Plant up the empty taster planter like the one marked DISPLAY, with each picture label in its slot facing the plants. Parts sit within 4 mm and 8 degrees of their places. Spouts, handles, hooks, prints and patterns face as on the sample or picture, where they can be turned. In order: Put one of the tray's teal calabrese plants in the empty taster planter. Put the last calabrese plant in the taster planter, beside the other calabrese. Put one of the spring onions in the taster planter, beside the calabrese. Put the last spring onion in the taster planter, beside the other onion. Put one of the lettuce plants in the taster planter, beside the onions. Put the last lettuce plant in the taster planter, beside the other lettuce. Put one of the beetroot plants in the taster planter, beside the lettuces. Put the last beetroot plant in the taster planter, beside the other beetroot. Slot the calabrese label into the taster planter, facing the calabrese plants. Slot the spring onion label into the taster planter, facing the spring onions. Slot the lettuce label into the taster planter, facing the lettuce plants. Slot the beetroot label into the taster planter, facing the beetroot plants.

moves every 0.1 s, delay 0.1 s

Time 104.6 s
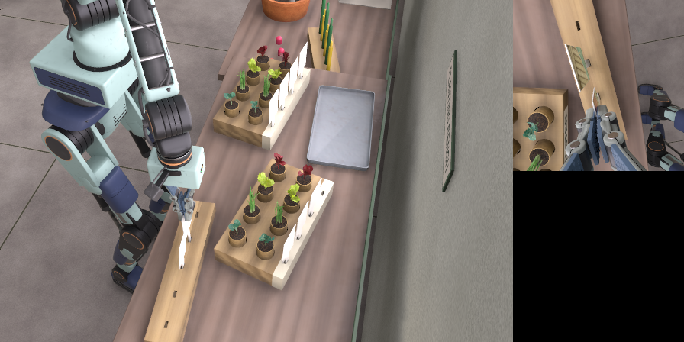C551 R456733417500600501401500517000e430611481

R505466502
R513459505500502501500
R522456508500503500500
R530458512500503500500
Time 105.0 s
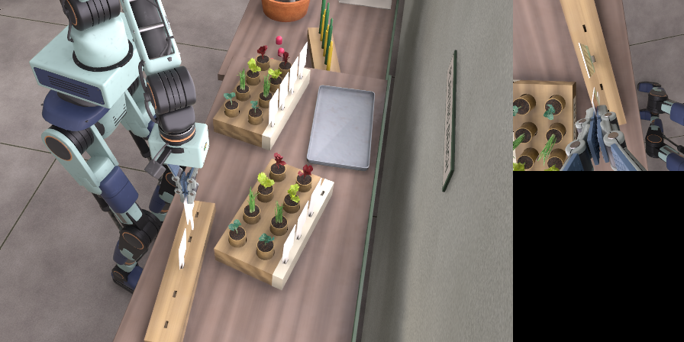C551 R461715419500600500402500519000e427605489

R534461513500504500500
R538463514500504500500
R539467515500504500500
R542475517501505500500
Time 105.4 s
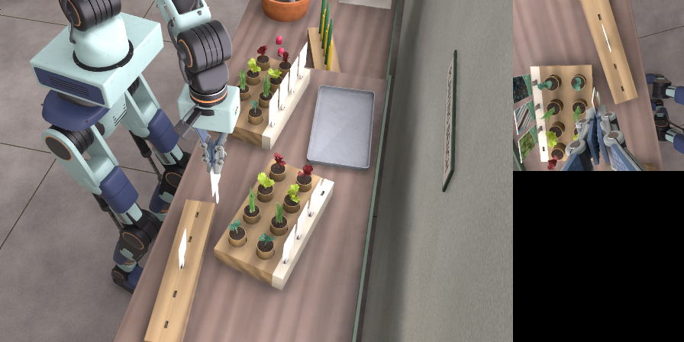C551 R477699425500600500403500525000e430604494

R547485519501506500500
R550496519500506500500
R550504520500505500500
R550507520500505499500
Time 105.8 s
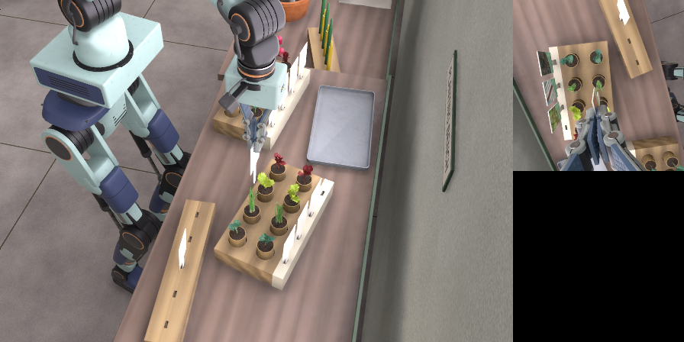C551 R498695433499600500406499533000e440608495

R550509520500506499500
R549510520499506499500
R550512519499506499500
R545518518500505499500
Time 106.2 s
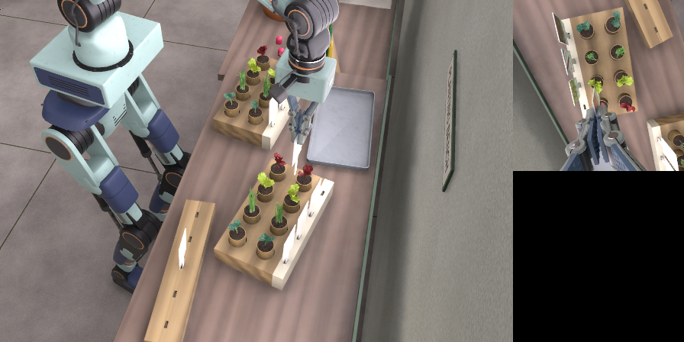C551 R520699441499600500409499541000e453617495

R539527515500504499500
R526537510500503499500
R513542505
R504534502
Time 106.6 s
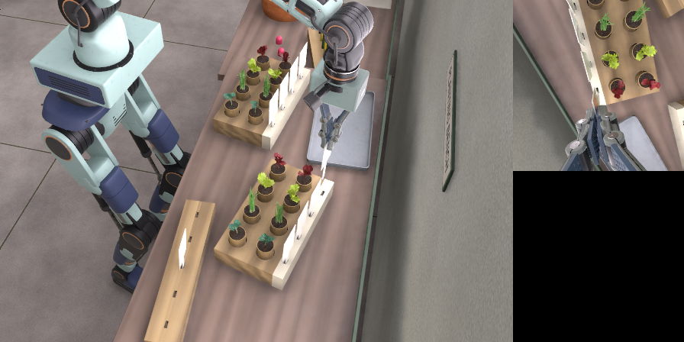C551 R532714446499600500411499546000e462627495

R501521500
R499510500
R499503500
hold
